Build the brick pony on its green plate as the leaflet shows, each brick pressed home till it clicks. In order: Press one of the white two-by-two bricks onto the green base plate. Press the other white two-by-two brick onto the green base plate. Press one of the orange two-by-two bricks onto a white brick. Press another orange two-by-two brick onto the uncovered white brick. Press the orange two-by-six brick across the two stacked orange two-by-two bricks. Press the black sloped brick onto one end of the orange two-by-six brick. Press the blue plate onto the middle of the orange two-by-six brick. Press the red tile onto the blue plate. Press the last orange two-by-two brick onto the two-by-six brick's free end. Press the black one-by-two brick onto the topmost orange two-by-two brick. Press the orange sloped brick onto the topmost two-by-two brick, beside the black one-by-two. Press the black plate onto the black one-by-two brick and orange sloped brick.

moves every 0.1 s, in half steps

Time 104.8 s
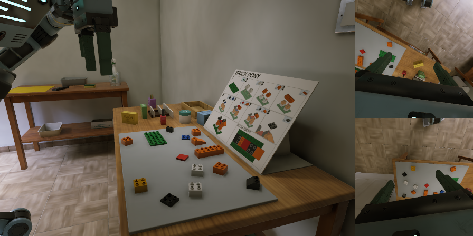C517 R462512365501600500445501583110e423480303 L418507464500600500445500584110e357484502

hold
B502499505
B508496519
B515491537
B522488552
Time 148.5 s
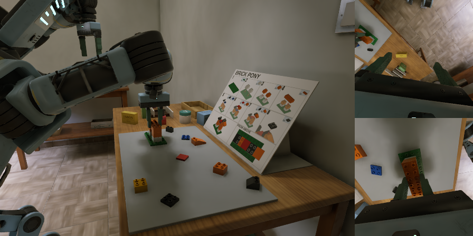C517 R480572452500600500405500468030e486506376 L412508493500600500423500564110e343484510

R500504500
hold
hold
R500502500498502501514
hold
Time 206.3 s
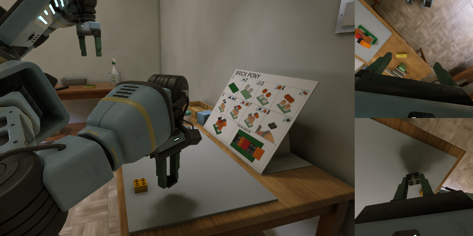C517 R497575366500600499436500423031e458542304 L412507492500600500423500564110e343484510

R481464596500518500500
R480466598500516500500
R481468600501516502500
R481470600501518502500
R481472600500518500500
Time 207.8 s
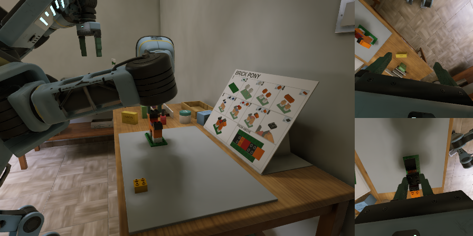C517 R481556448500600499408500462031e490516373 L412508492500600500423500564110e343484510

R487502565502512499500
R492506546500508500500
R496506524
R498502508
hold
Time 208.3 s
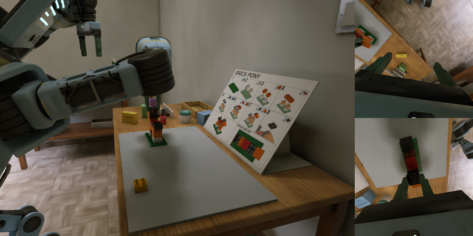C517 R479557459500600499405500468031e488514383 L412507492500600500423500564110e343484510

hold
hold
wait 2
R500510500
R502518499500502500500
R501512494
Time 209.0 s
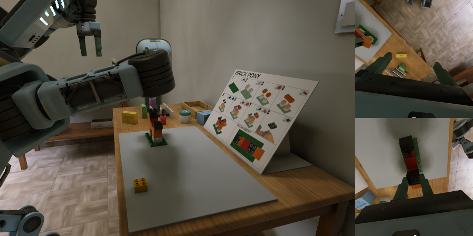C517 R479559459500600500405500469031e488515383 L412507492500600500423500564110e343484510

R500504493
R497504499500500500500
R498504504
R500504507
R503502505
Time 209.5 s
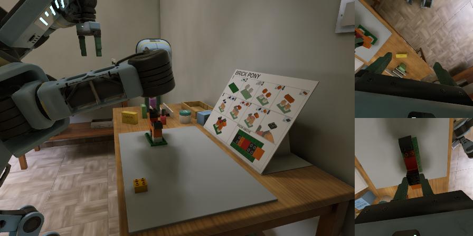C517 R479559459500600500405500469031e488514383 L412507492500600500423500564110e343484510

R503502498
R502506492
R500518496
R498532501
R499530503
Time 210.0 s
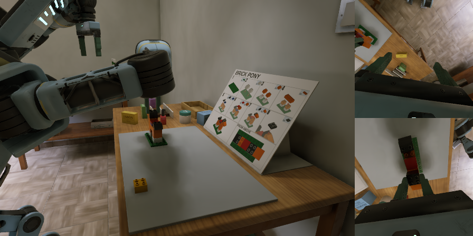C517 R479560458501600501405501469031e489515382 L411507492500600500423500564110e343484510

R501526502
R501516502e503512501
R501504502e502510503
R501502502e501506502
hold
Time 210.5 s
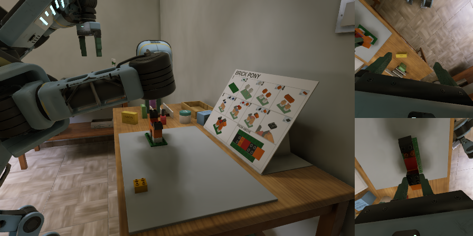C517 R479560458500600500405500469031e489516383 L412508492500600500423500564110e343484510

hold
hold
hold
R498502501500500500511
hold
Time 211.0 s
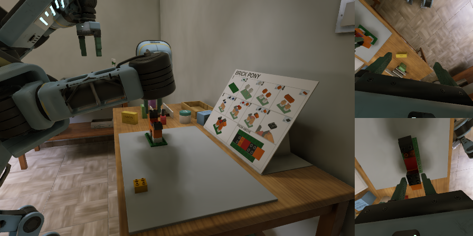C517 R478560458500600500405500469042e489516383 L412507492500600500423500564110e343484510

hold
hold
R500496500
R503480501
R503468501
R500474500
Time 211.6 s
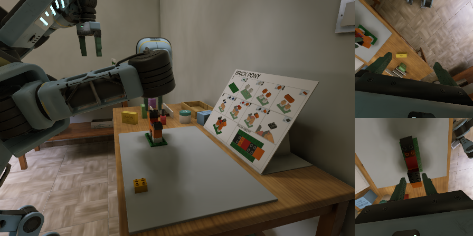C517 R479557458500600500405500469042e488514383 L412507492500600500423500564110e343484510

hold
hold
R500502500500500500472
hold
hold
hold
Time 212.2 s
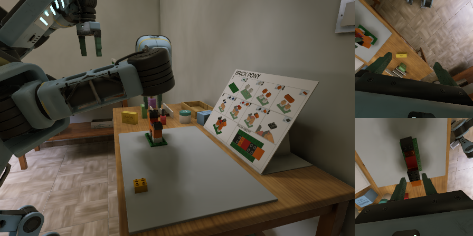C517 R479555458500600500405500469034e488514383 L412507492500600500423500564110e343484510

hold
hold
hold
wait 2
R500510500
R500522500
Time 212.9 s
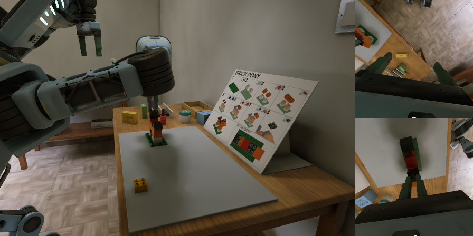C517 R479557458500600500405500469014e488514383 L412507492500600500423500564110e343484510

R502528499
R500528500
hold
hold
R500516500
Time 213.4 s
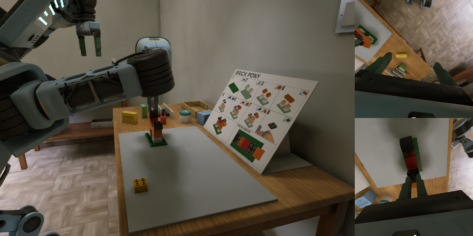C517 R479557458501600501405501469014e488514382 L412507492500600500423500564110e343484510

R500506500
R500504500
hold
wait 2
R500488500
R496472498
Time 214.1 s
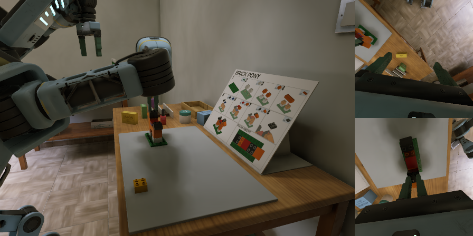C517 R479556458500600500405500469014e488513383 L412507492500600500423500564110e343484510

R475460490
R451458479500500500540e497486492
R433460470500500500540
R420468464500500500540
R414474463500500500540
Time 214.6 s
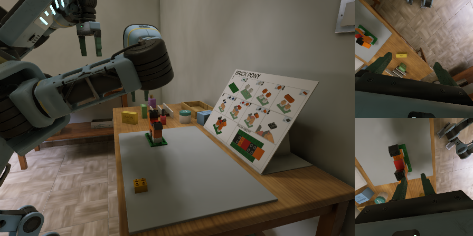C517 R465546452501600500405501469043e487508380 L412507492500600500423500564110e343484510

R414478463498500501540e496484493
R420484464499500503540
R429492467499500503538
R443496475
R458502482
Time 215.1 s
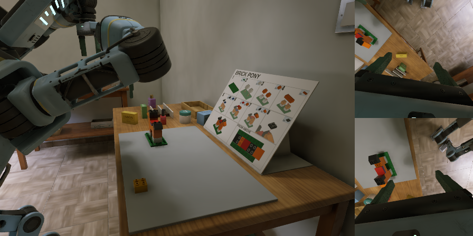C517 R445543443500600500405500469110e485503379 L412507492500600500423500564110e343484510

R477502491
R493502497
hold
hold
hold
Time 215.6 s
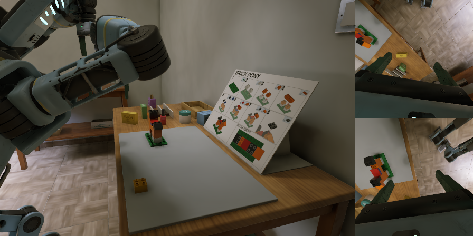C517 R442543441500600500405500469110e485503379 L412507492500600500423500564110e343484510

hold
hold
hold
hold
hold
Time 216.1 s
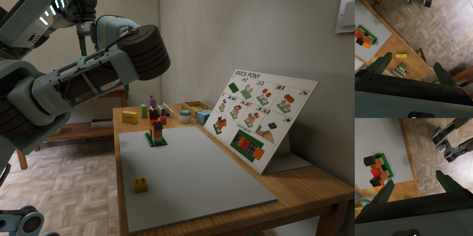C517 R442543441500600500405500469110e485503379 L412507492500600500423500564110e343484510

done
